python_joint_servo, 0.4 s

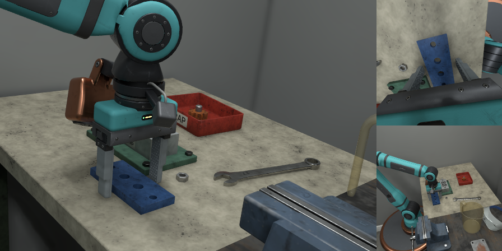R joints 21 -33 141 0 72 -112, 291 -91 14, 0 0 -100, -100 -1 0, 78. Camera -76 -586 339, 64 68 -35, 75 -65 11
arm.servo_j([0.375, -0.580, 2.463, -0.001, 1.262, -1.951])
arm.gripper.move(0.078)

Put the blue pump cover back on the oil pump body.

arm.servo_j([0.376, -0.581, 2.462, -0.002, 1.263, -1.951])
arm.gripper.move(0.017)
